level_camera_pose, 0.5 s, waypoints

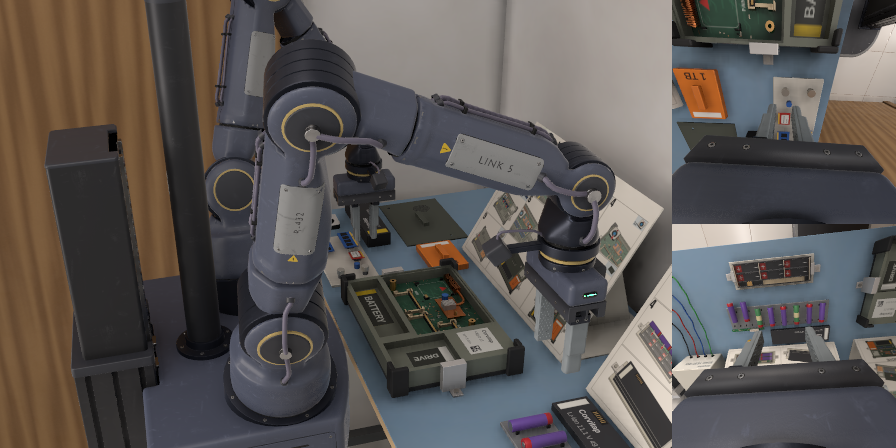R 253 602 849, 0 100 0, -25 0 97, 60. L 35 750 1452, 0 100 0, -98 0 -21, 22. Base. Camera 845, -1 45 89, 100 3 0
R563650462500600500475500597060 L509687613500600500402500479022 B500500500

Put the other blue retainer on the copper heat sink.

L505696617500600500403500477022
